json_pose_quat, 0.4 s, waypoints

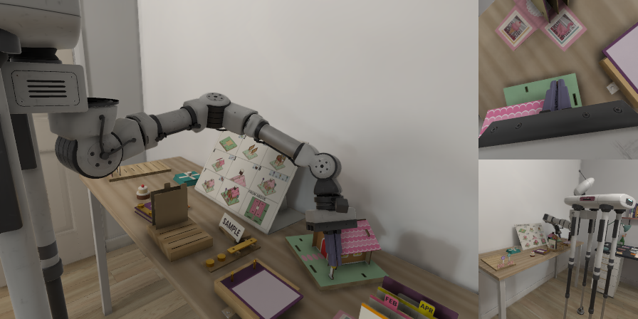R 712 -301 886, -12 -39 -91, -96 29 0, 2. Base. Camera 206 -673 1301, 50 82 -29, 86 -51 4
{"arm": {"position": [0.712, -0.301, 0.886], "rotation": [0.168, 0.583, -0.785, 0.125], "gripper": 0.002}, "base": [0.000, 0.000, 0.000]}

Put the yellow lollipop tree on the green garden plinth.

{"arm": {"position": [0.712, -0.301, 0.883], "rotation": [0.167, 0.583, -0.786, 0.124], "gripper": 0.017}}
